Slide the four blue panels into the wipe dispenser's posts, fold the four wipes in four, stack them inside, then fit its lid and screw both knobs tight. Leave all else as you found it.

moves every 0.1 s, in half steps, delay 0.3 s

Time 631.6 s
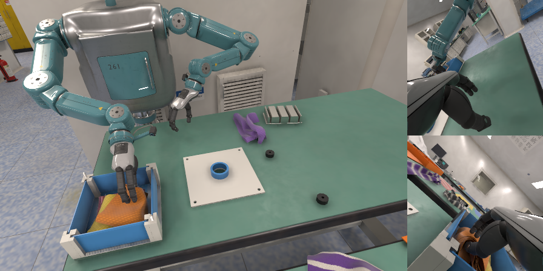C535 R444610346509588454516453413021t515529624i521565625m504565625e369563416 L467615437495600493563509577063t515492624i521415625m504414625e538565508

R498498503496508502500i500496500m500495500
R500498504497512501500t500504500i500496500m500495500
R500498504496512500500t500504500i500496500m500495500
R500498504496512500500t500504500i500496500m500495500
R501498503496512500500t500504500i500496500m500495500
R501498503496512500500t500504500i500496500m500495500
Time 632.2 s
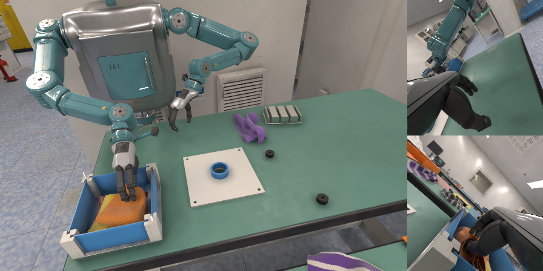C535 R444610347506588452512452413014t515532624i521561625m504560625e370563417 L467615437495600493563509577063t515492624i521415625m504414625e538565508

R501498503497510501500t500504500i500495500m500495500
R500498504497510501500t500504500i500495500m500495500
R502498504496510500500t500505500i500495500m500495500
R501500503497508501500t500506500i500494500m500494500
Ri500493498
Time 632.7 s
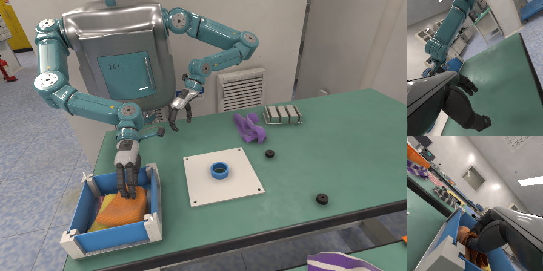C535 R443609348501586448503448414002t516537624i521556625m504553625e375564419 L467615437495600493563509577063t515492624i521415625m504414625e538565508

Rt500507498i500494498m500497498
Rt501517495i499490497m501494497
Rt502524491i498487495m501491495
Rt502527490i498486494m501490495
hold
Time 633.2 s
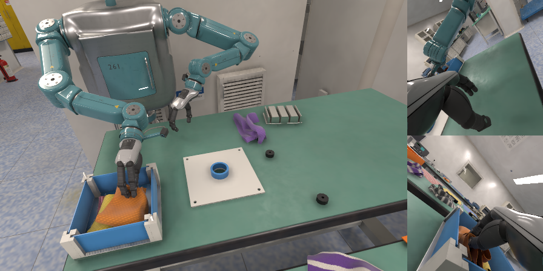C535 R443609348498585447498447415000t515535626i521551626m504550627e377565420 L467615437495600493563509577063t515492624i521415625m504414625e538565508

hold
hold
R499496497
R499492494500498500500
R497486493503498499500
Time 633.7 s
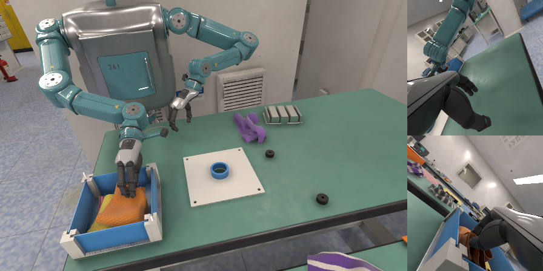C535 R443609348498585447499447415000t515537626i519553626m504550627e377565420 L467615437495600493563509577063t515492624i521415625m504414625e538565508

R498482492503496499500
R498476489504496500500e487480487
R494472487506496499500e485476483
R494470487506494499500 L500500500
R495470485506494499500
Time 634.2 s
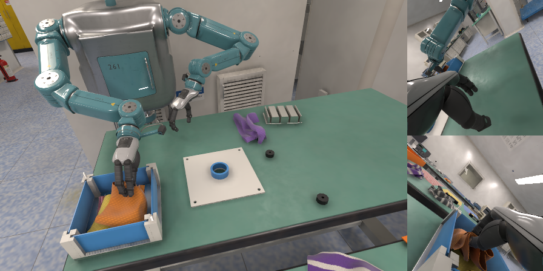C535 R443606347500586448500448414000t515537626i519553626m504549627e376563419 L467615437495600493563509577063t515492624i521415625m504414625e538565508

R494470484506494502500
R494468487506494502500
R494466487507494500500
R493462486507494500500
R493460486507494500500
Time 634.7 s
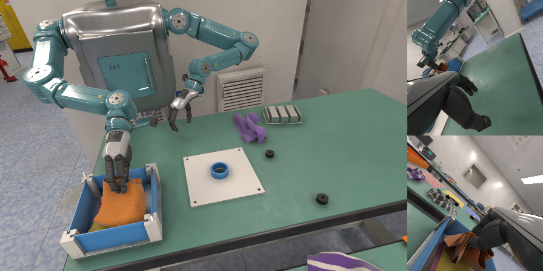C535 R442598343502588453505453412000t515537626i519553626m504549627e372558415 L467615437495600493563509577063t515492624i521415625m504414625e538565508

R493460488507492500500
R492462490509492501500
R491462492509494501500
R492462495507494500500
R492464502507494500500e484472492
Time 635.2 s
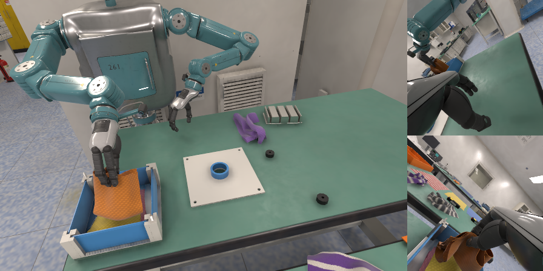C535 R440588340505591459510459409000t515537626i519553626m504549627e368552412 L467615437495600493563509577063t515492624i521415625m504414625e538565508

R491466506508494503500
R491468511508496503500
R493472515507496500500
R494478517507496500500
R491486521508498503500
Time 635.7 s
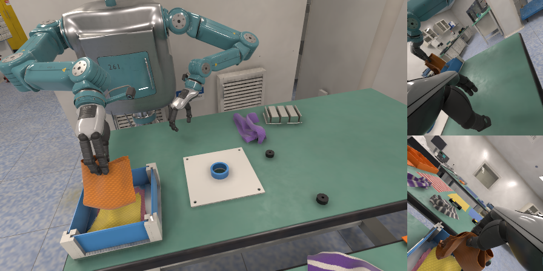C535 R438579340506594466516466407000t515537626i519553626m504549627e364546410 L467615437495600493563509577063t515492624i521415625m504414625e538565508

R492492523508500503500t502525491
R494498527506500502500
R493500529506500502500
R492502531507500500500
R495502530509500501500
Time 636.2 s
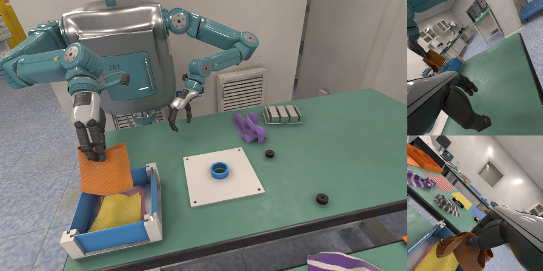C535 R436575346505596472518472406000t515538626i519553626m504549627e361543409 L467615437495600493563509577063t515492624i521415625m504414625e538565508

R495502526
R496502521505500503500
R496502517
R498500511503500499500
R498500506503500499500
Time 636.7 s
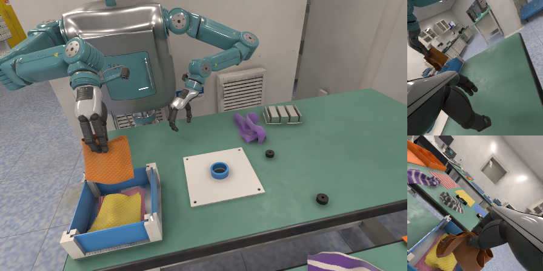C535 R434575354505597477518477404000t515538626i519553626m504549627e358544409 L467615437495600493563509577063t515492624i521415625m504414625e538565508

hold
hold
hold
hold
hold
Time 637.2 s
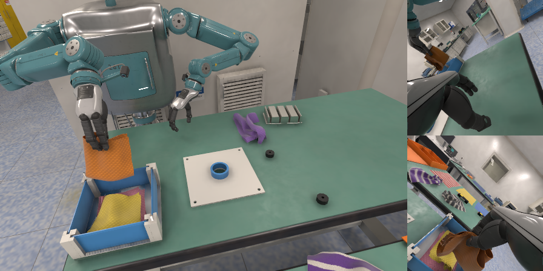C535 R434575356504598480518479404000t515538626i519553626m504549627e357544409 L467615437495600493563509577063t515492624i521415625m504414625e538565508

hold
R501504498
R501508498500498500500
R499516497
R499520497502496501500e496502500
R500526496502494501500
R500530496502494501500
R499532494503496499500
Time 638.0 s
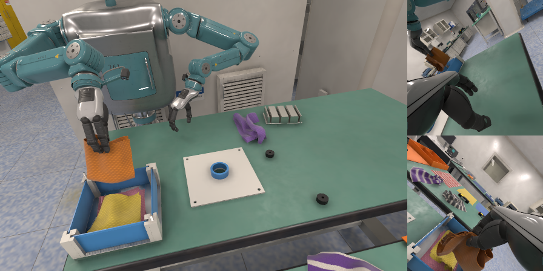C535 R434578355504598480520479404000t515538626i519553626m504549627e357545409 L467615437495600493563509577063t515492624i521415625m504414625e538565508

R500530493504496500500
R501528491
R503528492503496502500
R502526489504498500500
R503522488
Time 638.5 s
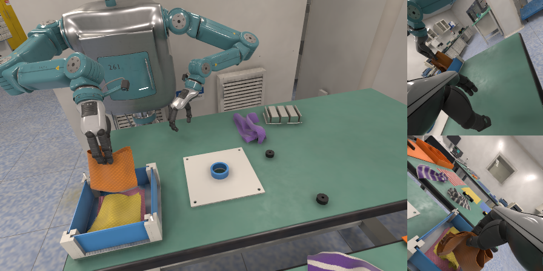C535 R434585354504598483524482405000t515538626i519553626m504549627e356547410 L467615437495600493563509577063t515492624i521415625m504414625e538565508

R503518485
R502518482
R503518481
R505518482497502501500
R505518482
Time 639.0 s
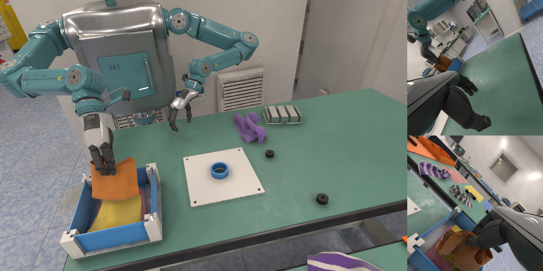C535 R435591351504599485525484404000t515538626i519553626m504549627e358550410 L467615437495600493563509577063t515492624i521415625m504414625e538565508

R503518481498502499500
R504516479498502499500
R504516479
R504516479500502500500
R505516482503502499500
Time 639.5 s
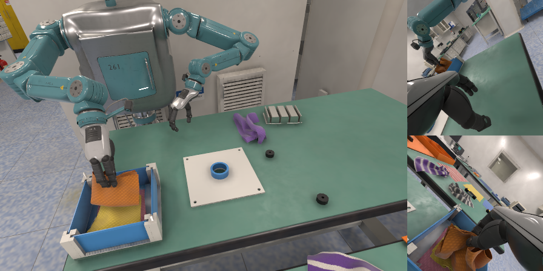C535 R435596345504599484524483404000t515538626i519553626m504549627e362552411 L467615437495600493563509577063t515492624i521415625m504414625e538565508

R504516483
R504514483
R502514482500502500500
R503514485497502501500
R503512488
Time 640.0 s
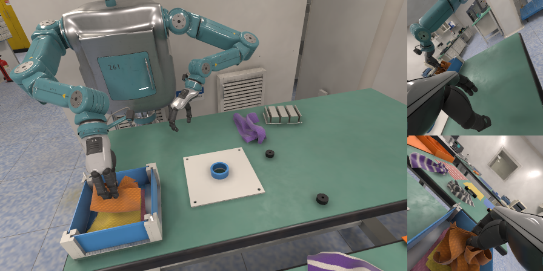C535 R437601340504599485523485404000t515538626i519553626m504549627e368553412 L467615437495600493563509577063t515492624i521415625m504414625e538565508

R501510491496500500500
R500506493
R500506496
hold
hold
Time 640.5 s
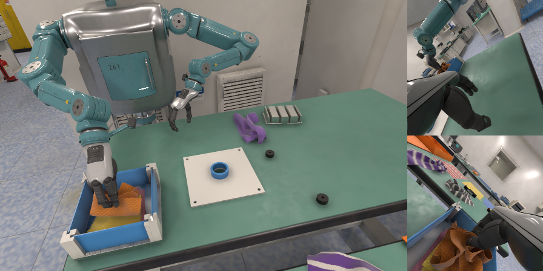C535 R437604337504598483522482404000t515538626i519553626m504549627e372553414 L467615437495600493563509577063t515492624i521415625m504414625e538565508

hold
hold
hold
hold
hold
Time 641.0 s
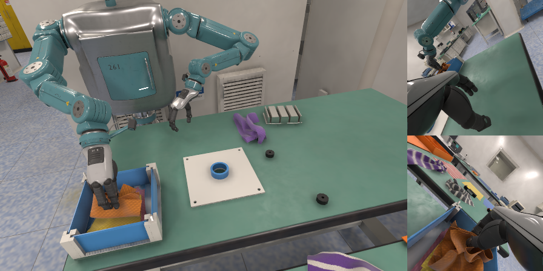C535 R437604336504598483522482404000t515538626i519553626m504549627e373554414 L467615437495600493563509577063t515492624i521415625m504414625e538565508

hold
R500496500e499490497
R501492503503500499500e502482494
R502488504506500502500e507480497
R501486506508500503500e508482498
R502482504509500501500
R501480506511500502500
R503480507511500502500
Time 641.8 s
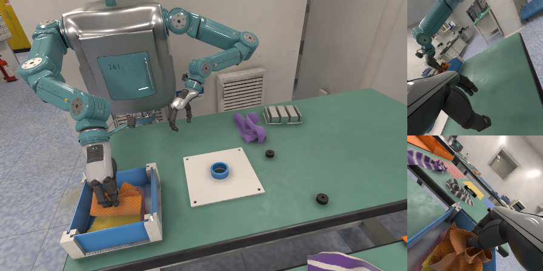C535 R437602337503599485522485404000t515538626i519553626m504549627e373551414 L467615437495600493563509577063t515492624i521415625m504414625e538565508

R503482507508500503500
R501486506506500502500
R502486504506500502500
R501488503
R500492500503500502500
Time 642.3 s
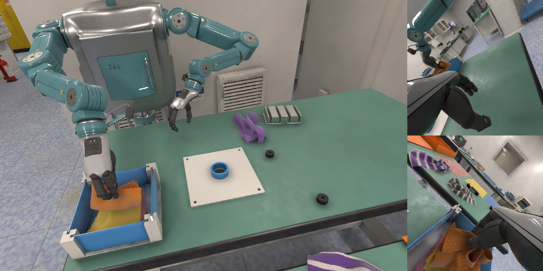C535 R438598339501600493522493403000t516538626i519553626m504549627e376547414 L467615437495600493563509577063t515492624i521415625m504414625e538565508

R500498500
hold
hold
hold
hold
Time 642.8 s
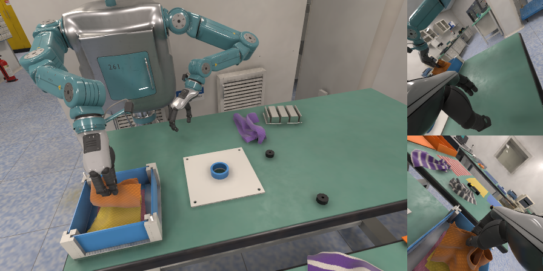C535 R438596340500600497522497403000t516538626i519553626m504549627e378545414 L467615437495600493563509577063t515492624i521415625m504414625e538565508

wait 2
R501500498498500499500
R500502496497500498500
R500506493497500498500
R501508491494500498500
R503508492494500498500
R503508492492500497500
R501508491492500497500
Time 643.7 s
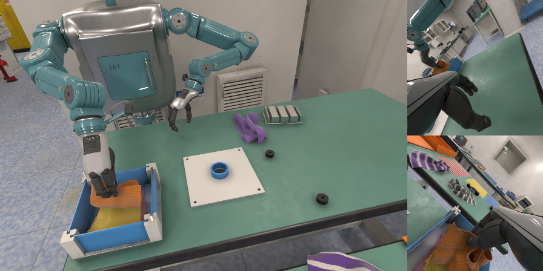C535 R438596338502600494522494403000t516538626i519553626m504549627e378546414 L467615437495600493563509577063t515492624i521415625m504414625e538565508

R502508489492500497500
R501506491494500498500
R500504496
R499502497
hold
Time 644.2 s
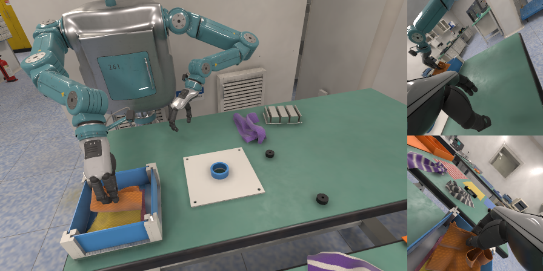C535 R439599336504599488522487403000t516538626i519553626m504549627e377548414 L467615437495600493563509577063t515492624i521415625m504414625e538565508

hold
hold
hold
R502500501497500501500t501523491i501484494m501492496
R502500501494500501500t500510496i502496498m500504499
R501500498496502500500t499487499i502516500m500521500
